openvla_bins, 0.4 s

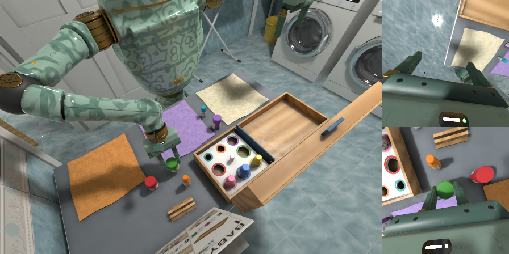R -67 126 610, 28 81 51, -87 44 -22, 38. L 372 -377 666, 8 58 81, -83 49 -27, 110. Base. Camera 1422, -8 -58 -81

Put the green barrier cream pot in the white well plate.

143 102 98 128 128 127 66 128 128 128 128 128 128 255 128 128 128
